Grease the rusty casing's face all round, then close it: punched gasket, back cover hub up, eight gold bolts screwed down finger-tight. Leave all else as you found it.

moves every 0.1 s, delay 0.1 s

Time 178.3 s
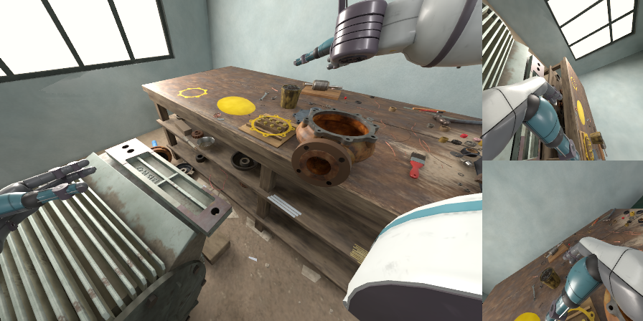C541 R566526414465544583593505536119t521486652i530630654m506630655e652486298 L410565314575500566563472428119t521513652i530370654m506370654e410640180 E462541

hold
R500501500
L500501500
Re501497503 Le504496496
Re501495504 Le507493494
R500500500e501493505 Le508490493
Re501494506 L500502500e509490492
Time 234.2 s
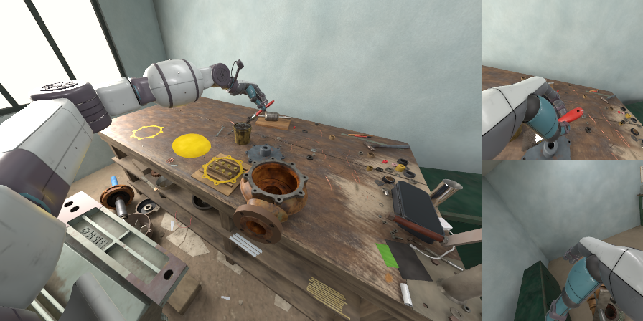C538 R684507273565552555564500423119t521486652i530630654m506630655e629472153 L525564438567570474463501407014t522461653i530427655m506426653e393536353 E532538

L506500444499519501500e488504494
L506501443499519500500e490504495
L506499444499519500500
L505502444499519500500
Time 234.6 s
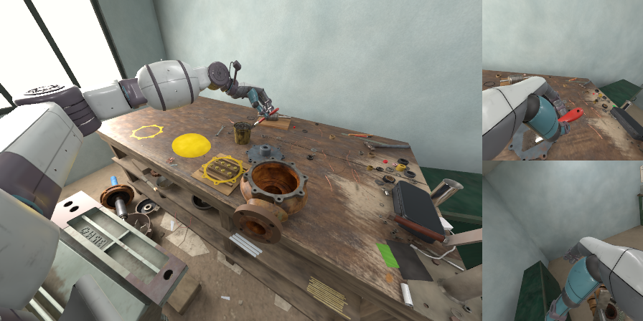C538 R684506273565552555564500423119t521486652i530630654m506630655e629472153 L528564415558570459441501419014t522461653i530427655m506426653e388537350 E532538

L505501444499519501500
L506501444499519501500
L507501444499519501500e498502499
L507501444499518500500e500500500
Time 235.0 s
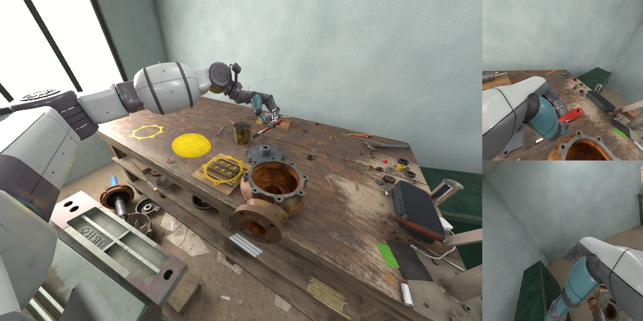C538 R684506273565552555564500423119t521486652i530630654m506630655e629471153 L530564391545571446423501436014t522461653i530427655m506426653e387539349 E532538

L506500444499518500500
L506502446499518501500t501474491i499520492m501507498
L505508456499515501500
L504513469499511500500
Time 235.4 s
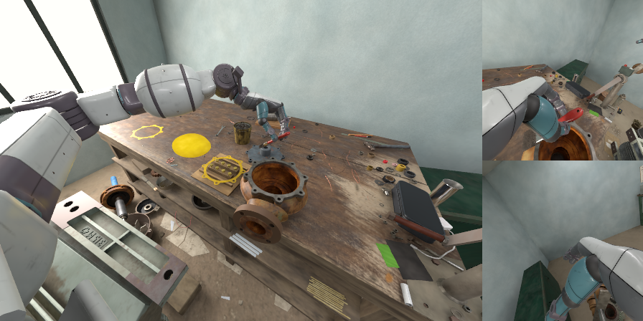C538 R684507273565552555564500423119t521486652i530630654m506630655e629471153 L532565370531571437411500455014t521460653i528426655m506426654e388540350 E532538

L502519484
L501520494
L500514499e500501500
hold
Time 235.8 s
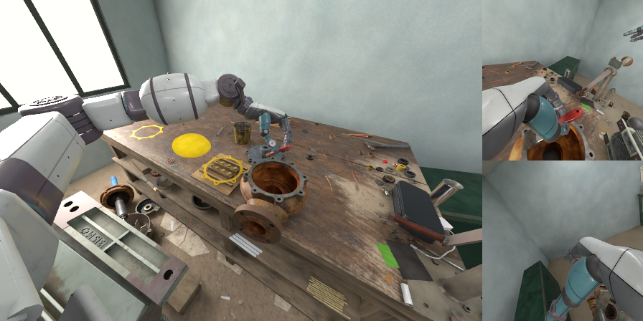C538 R684506273565552555564500423119t521486652i530630654m506630655e629471153 L532572366528570435408500460014t521460653i528426655m506426654e388542350 E532538

hold
hold
hold
hold
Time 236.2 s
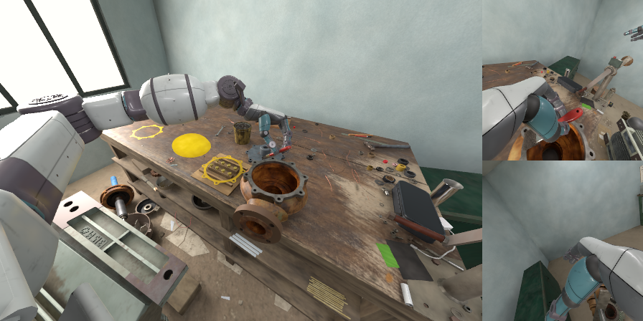C538 R684506273565552555564500423119t521486652i530630654m506630655e629471153 L532572366529570435409500460014t521460653i528426655m506426654e388542350 E532538

hold
L500502501
L500503502
L500505502
L500505501
L500506500
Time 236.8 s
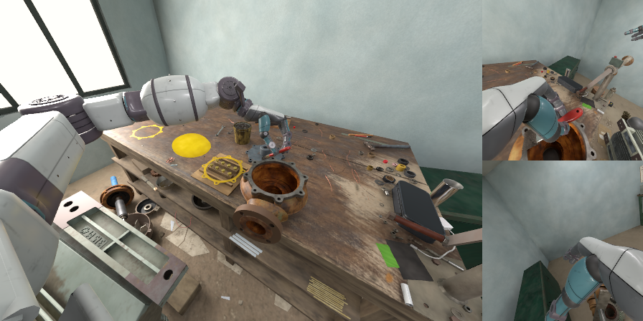C538 R684506273565552555564500423119t521486652i530630654m506630655e629471153 L532573366529570435409500460014t521460653i528426655m506426654e388542350 E532538

L500505500
L500505500
L500505500
L500506500
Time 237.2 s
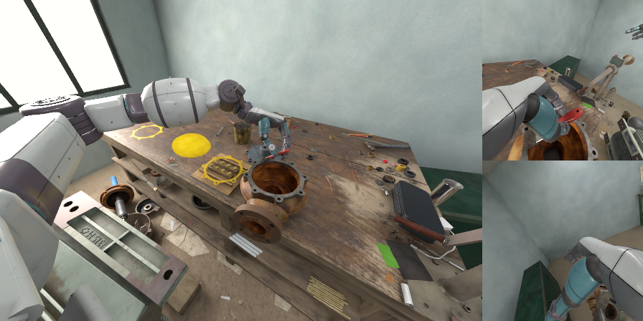C538 R684506273565552555564500423119t521486652i530630654m506630655e629471153 L532575366529570435409500460014t521460653i528426655m506426654e388543350 E532538

L500506500
L500506500
L500498500
hold
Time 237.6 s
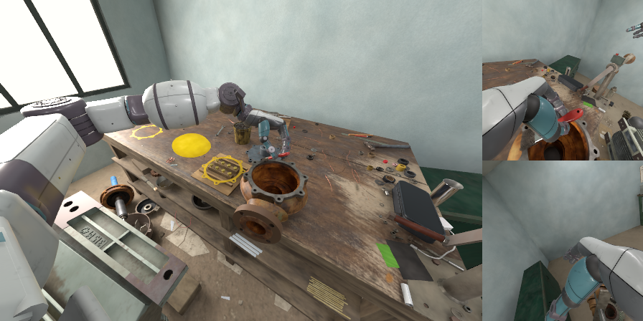C538 R684506273565552555564500423119t521486652i530630654m506630655e629471153 L532577366528571435409500460014t521460653i528426655m506426654e388544350 E532538

hold
hold
Lt503474491i501521492
hold
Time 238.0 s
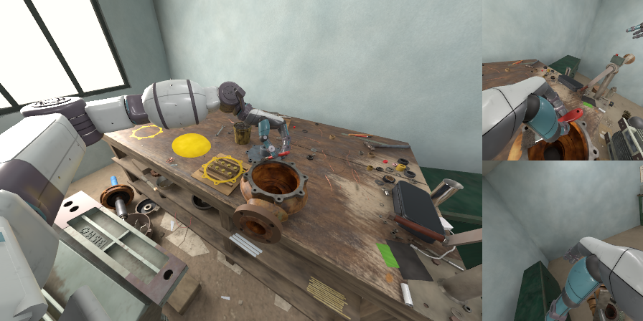C538 R684506273565552555564500423119t521486652i530630654m506630655e629471153 L532576367529571435409500460014t521460653i528426655m506426654e388544350 E532538

L497501499
L490501496
L483502492
L479501489
